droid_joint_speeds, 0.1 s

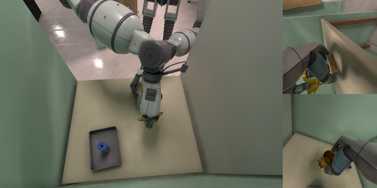R joints 103 15 -89 80 44 -71 72, 858 108 160, 1 0 -100, 100 1 1, 38, tips 21 18 153, 21 98 154, 9 55 82. L joints 26 16 -25 114 7 -42 -63, 694 56 30, 84 25 -48, -28 96 1, 81, tips 21 -8 153, 29 -111 155, 5 -106 154. Torso joints 468. Base. Camera 1065 111 723, -46 -10 -88, -24 97 2

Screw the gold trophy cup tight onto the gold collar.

[0.25, 0.23, 0.14, 0.31, 0.46, 0.12, -0.73, 0.81, 0.000, 0.000, 0.000, 0.000, 0.000, 0.000, 0.000, 0.000, 0.000, 0.01, 0.00, 0.00, 0.02, 0.00, -0.01, 0.00, 0.44, 0.000, 0.000, 0.000, 0.000, 0.000, 0.000, 0.000, 0.000, 0.000, -0.006, 0.000, 0.000, 0.00]
